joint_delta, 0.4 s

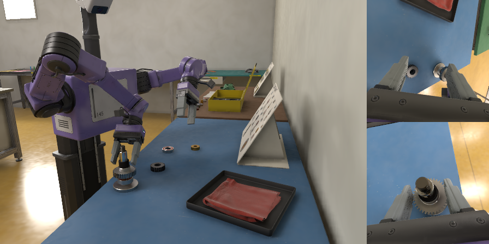R joints 128 17 55 131 -45 -117 26, 364 -173 96, 28 -65 -71, -92 -40 0, 58. L joints 106 56 89 123 -57 -70 -89, 454 65 199, 23 -54 -81, 1 -83 55, 70. Torso joints 706. Base. Camera 1025 -782 466, -55 79 -27, 83 56 -2

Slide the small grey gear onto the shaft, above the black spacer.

R607478589473653508545500 L557420427458568443781512 B500500500
